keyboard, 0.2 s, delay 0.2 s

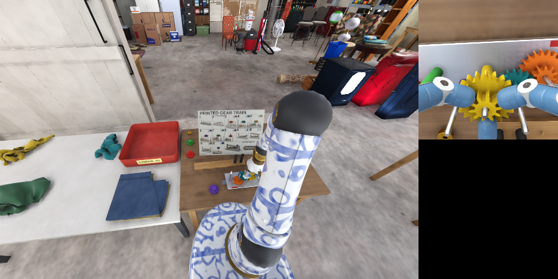R 234 698 383, 1 100 5, -90 -1 44, 24, tips 0 -22 132, 16 8 132, -17 9 132. Base. Camera 779, 0 73 68, 100 0 0

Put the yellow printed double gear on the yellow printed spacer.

> f10 x15 thumb 0 2 -1 index 1 0 0 middle 0 -1 0
